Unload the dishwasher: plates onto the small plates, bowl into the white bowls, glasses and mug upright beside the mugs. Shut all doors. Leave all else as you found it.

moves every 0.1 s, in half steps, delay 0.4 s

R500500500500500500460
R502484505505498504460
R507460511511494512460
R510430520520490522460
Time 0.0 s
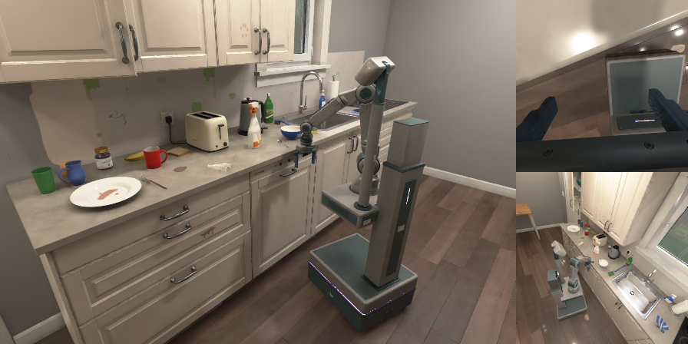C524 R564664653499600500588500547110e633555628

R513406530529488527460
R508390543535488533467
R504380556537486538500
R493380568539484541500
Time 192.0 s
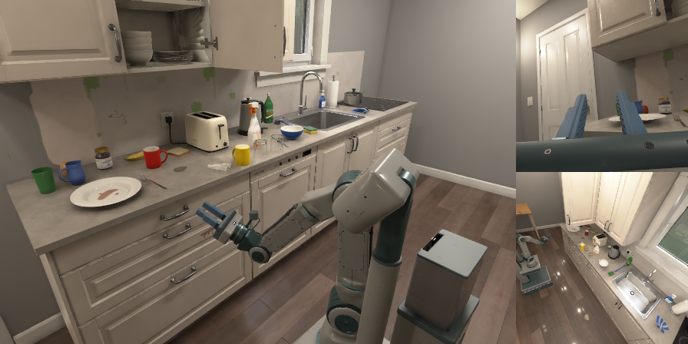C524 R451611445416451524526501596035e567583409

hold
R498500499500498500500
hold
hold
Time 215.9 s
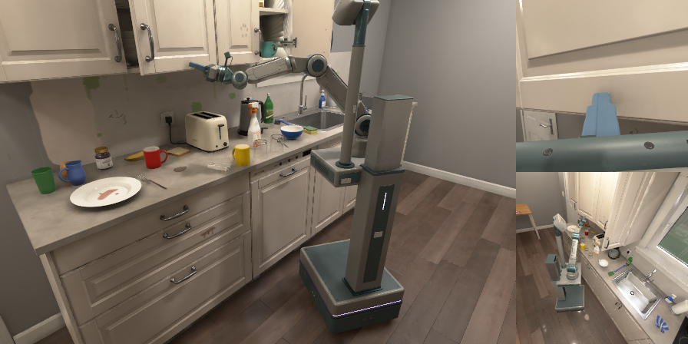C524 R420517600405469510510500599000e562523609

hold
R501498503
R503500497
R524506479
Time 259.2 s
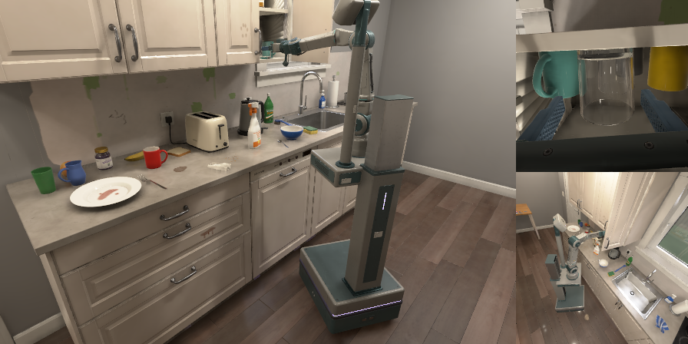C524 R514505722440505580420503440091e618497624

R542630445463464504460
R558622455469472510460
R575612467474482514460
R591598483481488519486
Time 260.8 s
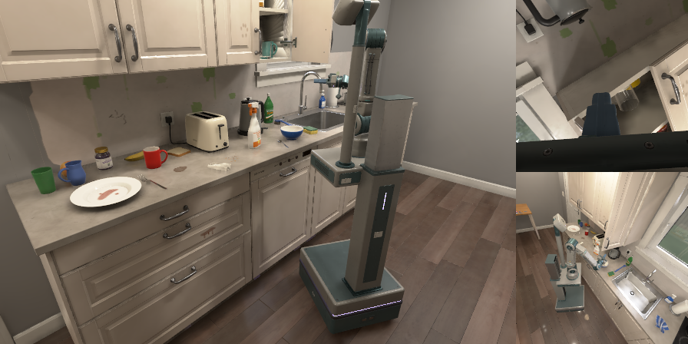C524 R585545711404494528476467409000e630496625

R506418502
R499450502
R497480501500500500500
hold
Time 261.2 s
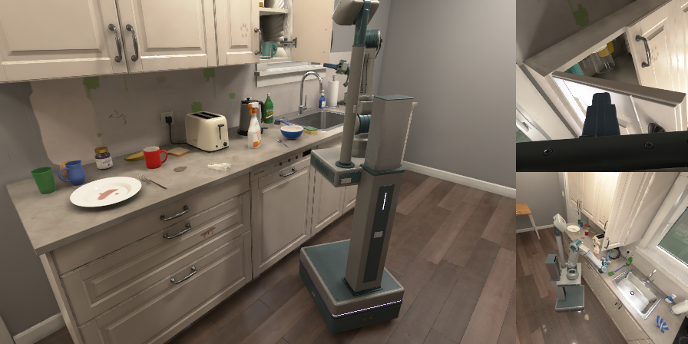C524 R595523714403480513493475404000e629497630

hold
R486502491
R475502481
R474502478
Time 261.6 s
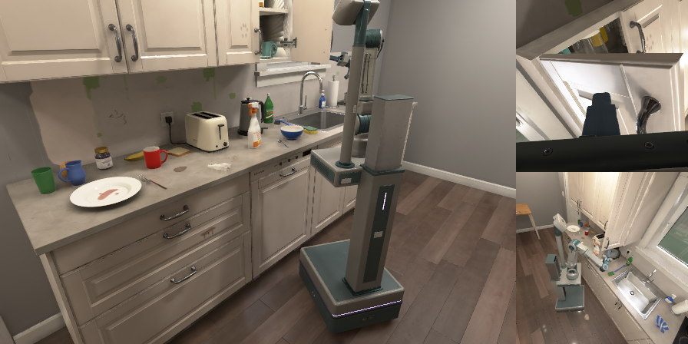C524 R594516714403479512493475403000e630497628

R479500482
R480502485501502498500
R473500480
R454500469499504497500
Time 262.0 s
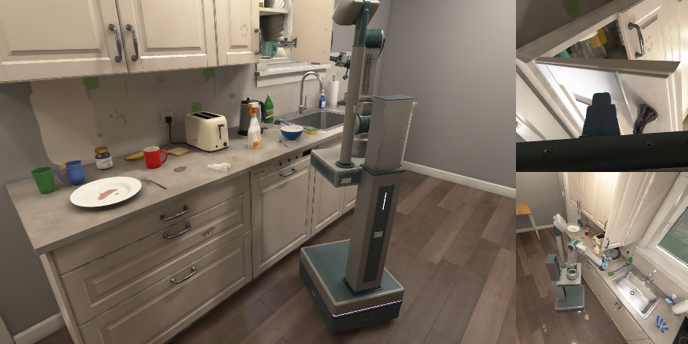C524 R591516712403479512493475403000e630496625

R435500461499508497500
R415500458499510496500e533506431
R406500461499510496500
R399502469498510495500
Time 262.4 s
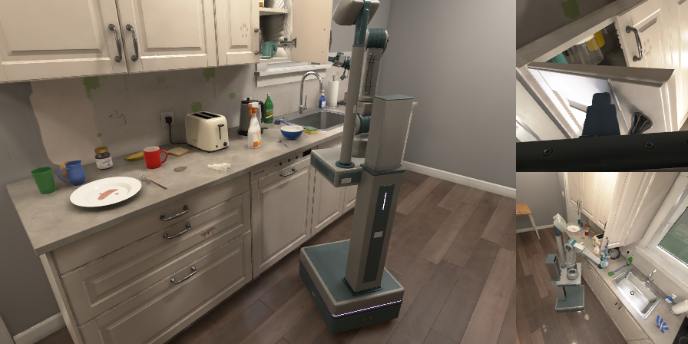C524 R585517707403480514491475404000e633496617

R397502479498512493500
R394502488498512493500
R393502497499512496500
R395502504499512496500
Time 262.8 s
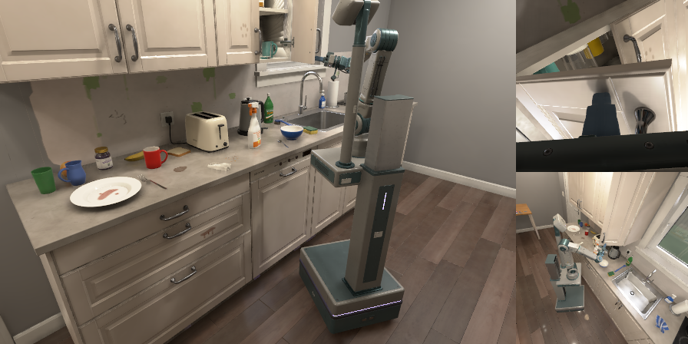C524 R566516699404483521483475405000e638497605

R396502508498512495500
R400500514498510495500
R406502520499510496500
R419502527499510497500
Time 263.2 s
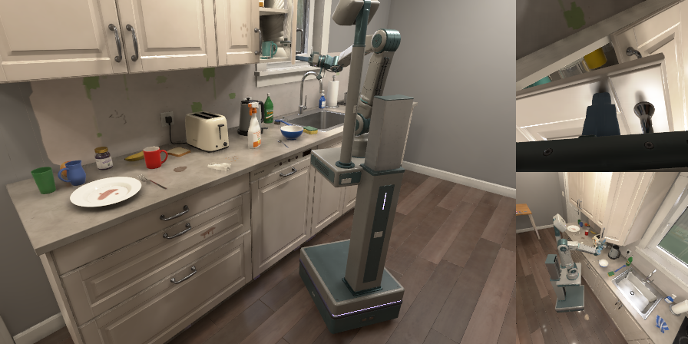C524 R547516697405486528476475406000e638497604

R432504531499508497500
R446504532499506497500
R458504530499506497500
R469504523
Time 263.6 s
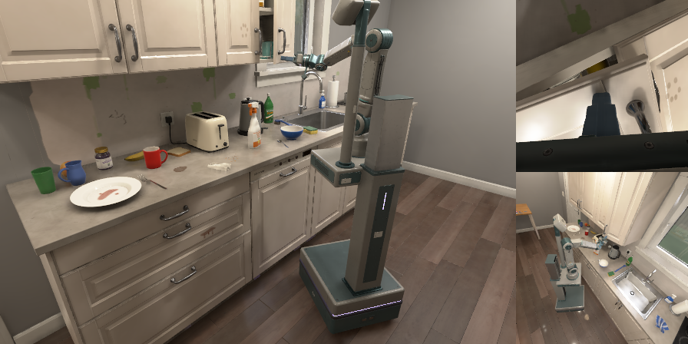C524 R527517700407489535468475409000e633496611

R478502516500504500500
R488502509
hold
hold
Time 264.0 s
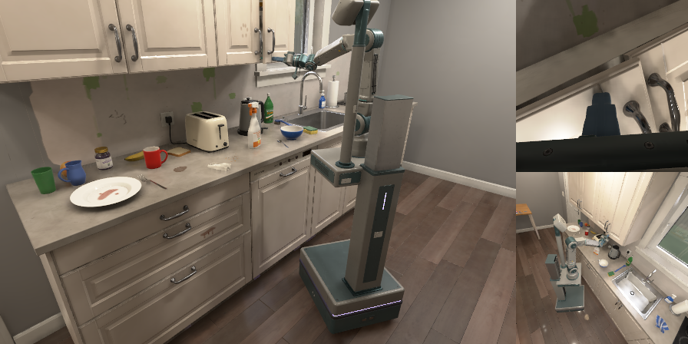C524 R516518706408491539464474410000e626496619

hold
hold
R524506479
R550514454500500500540
R570520431500500500540
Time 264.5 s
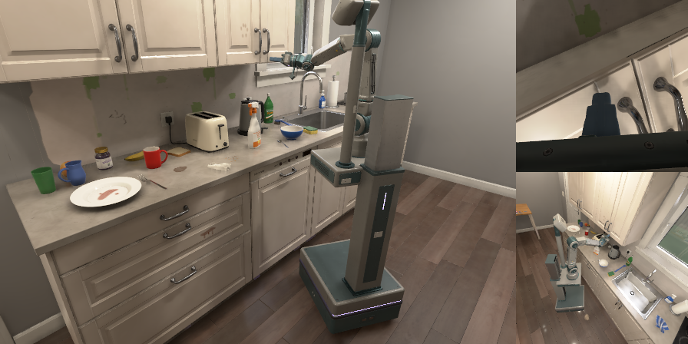C524 R514518708409491541463474411000e623496621

R574522426500500500540
R567522434500500500540
R554518447500500500540
R531510471500500500538
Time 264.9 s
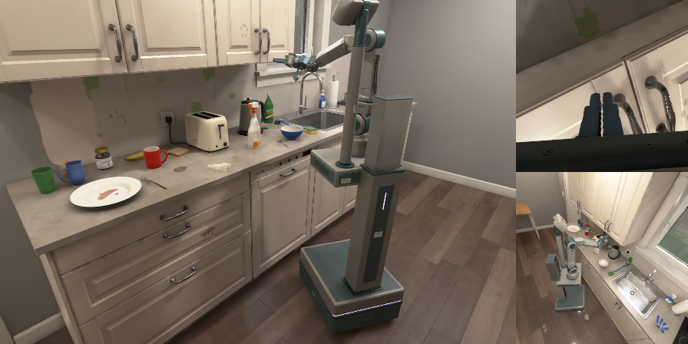C524 R521520702409491541463474411018e627496617

R510504491
hold
hold
hold
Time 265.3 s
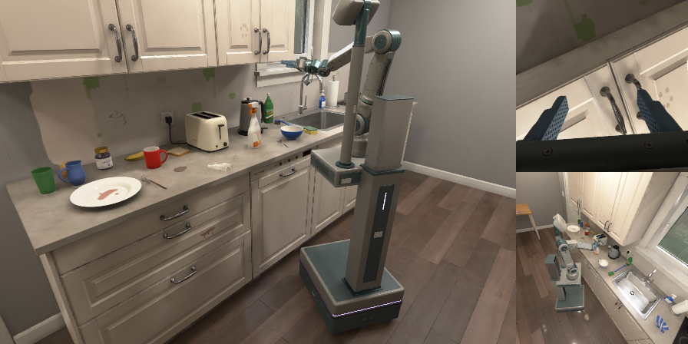C524 R534524689409491541462475411097e638498603

hold
hold
R500498500
hold
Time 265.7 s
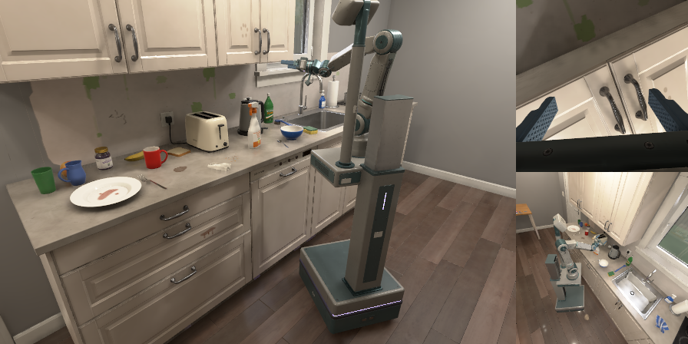C524 R534524689409491541463475411110e639498601

hold
hold
hold
hold
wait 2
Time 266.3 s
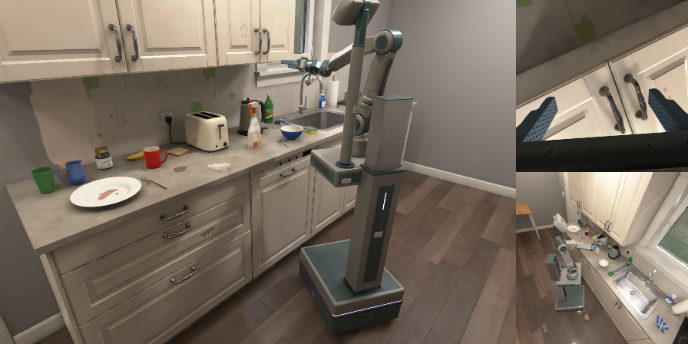C524 R534524689409491541463475411110e639498601

hold
hold
hold
hold
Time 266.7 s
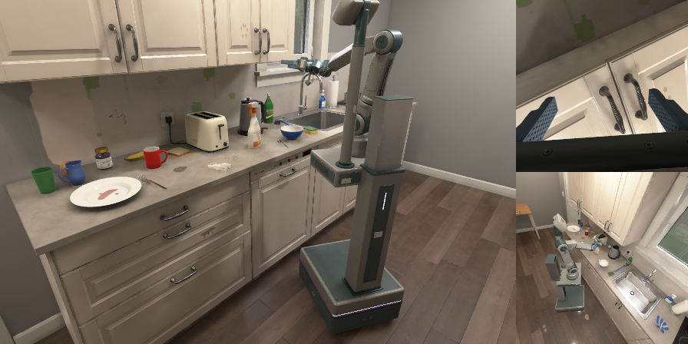C524 R534524689409491541463475411110e639498601

hold
hold
hold
hold
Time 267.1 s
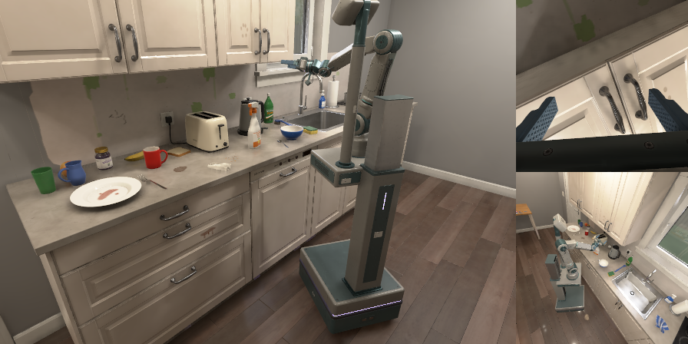C524 R534524689409491541463475411110e639498601

done
